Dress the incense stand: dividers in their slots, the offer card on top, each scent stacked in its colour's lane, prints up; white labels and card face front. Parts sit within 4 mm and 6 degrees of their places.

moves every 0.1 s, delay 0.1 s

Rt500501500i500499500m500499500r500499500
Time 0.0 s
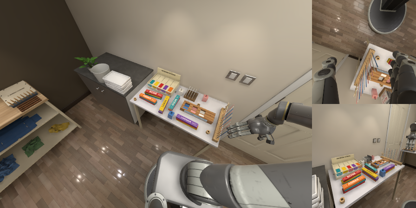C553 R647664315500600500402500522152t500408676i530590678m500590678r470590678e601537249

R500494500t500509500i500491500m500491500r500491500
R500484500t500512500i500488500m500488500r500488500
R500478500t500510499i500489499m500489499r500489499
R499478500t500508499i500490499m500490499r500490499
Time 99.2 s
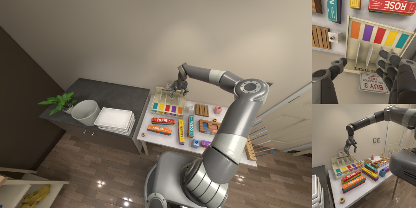C553 R554678410500599512400499507085t500441676i530548678m500549678r470547678e605577320

R524523443495503503500t500510500i500495500m500490500r500495500e531497467
R525523443495503502500t500511500i500495500m500495500r500495500e529499466
R525523442495504502500t500512500i500496500m500497500e527500465
R524523442495504502500t500501500i500499500r500499500e525500464
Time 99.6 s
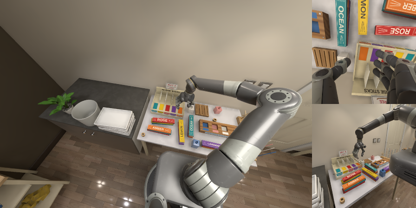C553 R563687388498600507401497511064t500451676i530540678m500538678r470539678e615576309

R524523443496504502500t500503499i500496499m500496499r500497499e524501463
R524523444496504503500t500504500i500498500m500499500r500499500e522502462
R522522448496503503500t500505500i500499500e518503465
R519521454496503502500t500505500m500501500e515504469
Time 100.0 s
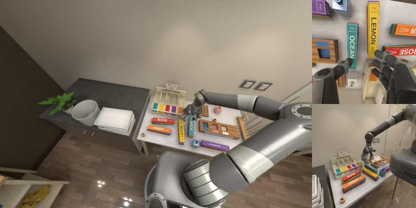C553 R574697362494600501402494518056t500456676i530536678m500536678r470536678e626577292

R514517467497502501500t500502500i500499500m500499500r500498500
R508512480498501501500t500502500i500501500m500500499r500499500
R504507491i500501500m500501500r500501500
Rm500501500r500501500
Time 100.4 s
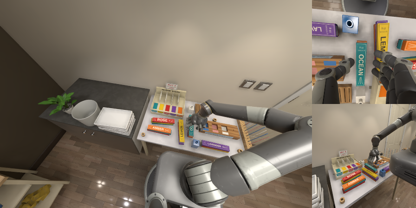C553 R581705346491600498403492521052t500460676i530536678m500536678r470536678e631578281

hold
R500500500
hold
hold
hold
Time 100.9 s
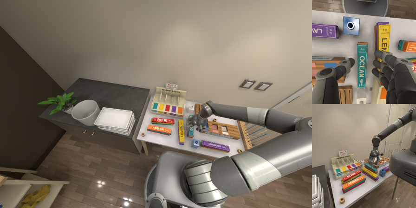C553 R581705346492600498403492521052t500461676i530537678m500537678r470536678e631578281

hold
R500503500
R500509500
R501521500
R501530500e505521511
R501529500e504521511
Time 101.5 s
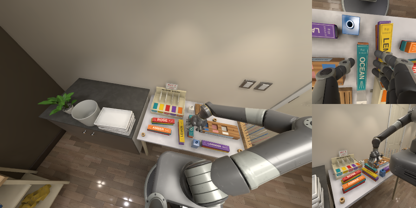C553 R581712346492600497403492521052t500461676i530537678m500537678r470536678e633584285

R501521500t500504500i500496500m500496500r500496500e502515508
R500511499t500505500i500495500m500495500r500495500e501508504
R500504500t500505500i500495500m500495500r500495500e500503502
R500501500t500505500i500495500m500495500r500495500e500501501
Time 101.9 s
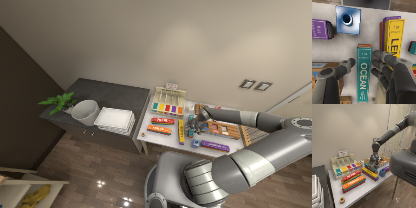C553 R581720346492600497403492521045t500464676i530533678m500533678r470533678e633588287

Rt500505500i500495500m500495500r500495500e500501500
Rt500502500i500499500m500499500r500499500
Rt500505498i500499499m500499499r500499499
Rt500508498i500498499m500498499r500497499
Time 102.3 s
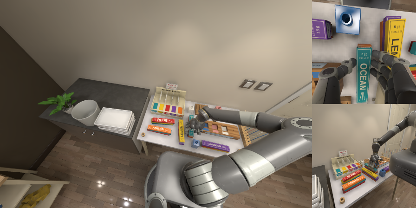C553 R581720346492600497403492521040t500467676i530530678m500530678r470530678e633588287

R500499500i500497499m500497499
R500496500i500496499m500496499r500495499
R500488500m500495499
R500479500
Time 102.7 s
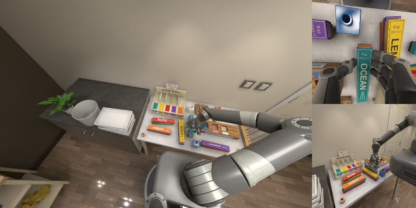C553 R581719346492600497403492521038t500469676i530530678m500530678r470530678e633587286

R500471500t500507498e496481489
R500469499e496481488
R500478500e497486492
R500489500e498494497
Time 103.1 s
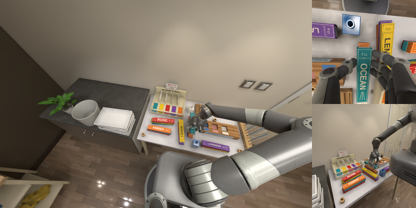C553 R582707346492600498403493521038t500469676i530530677m500529678r470530678e631579281

Re500499498
hold
R500500500
hold
hold
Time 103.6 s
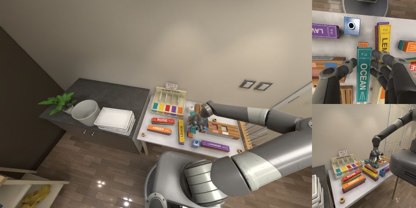C553 R581705346492600497403492521038t500469676i530530677m500529678r470530678e631578281

hold
R499499501
R497497503
R490491508
R481484514
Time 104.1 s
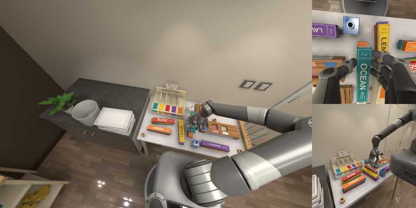C553 R579703348492600498403492521038t500469676i530530677m500529678r470530678e630577282

R471477522e488493522
R463473529e485494528
R457476533e481497536
R454482535e478501541
